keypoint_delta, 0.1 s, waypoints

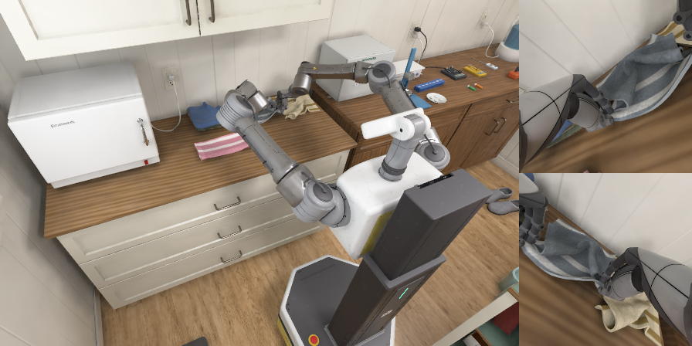R 138 875 1336, -3 100 6, -42 -7 91, 0, tips 18 48 134, 25 64 134, 6 57 137, -11 55 132. L -43 905 1272, -11 99 11, 45 15 -88, 0, tips 17 -41 135, 25 -59 136, 6 -54 136, -11 -51 131. Base. Camera 1375, 2 71 71, 100 -3 0

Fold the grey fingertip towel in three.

R499495499498500507498499507t501513494i499496499m500491495r500500500 L502480496501500496501500496t502483494i498511496m500506497r500500500 B500500500
